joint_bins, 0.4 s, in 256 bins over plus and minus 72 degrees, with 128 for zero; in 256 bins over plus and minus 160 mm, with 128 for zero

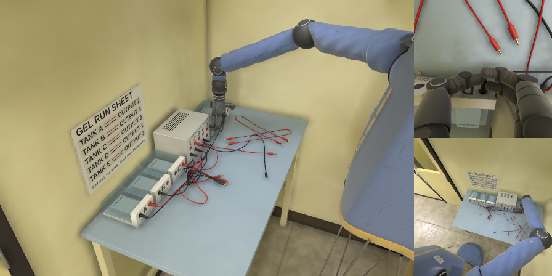R joints 82 43 -110 63 -65 6 15, 878 -517 44, -1 0 -100, -13 99 0, 0, tips 0 -9 158, 15 5 158, -15 17 160. Torso joints 903. Base. Camera 136 843 1016, 43 -71 -55, -86 -51 -2

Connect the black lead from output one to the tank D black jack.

128 130 128 132 128 127 129 0 128 128 128 128 128 128 128 128 128 128 128 128 128
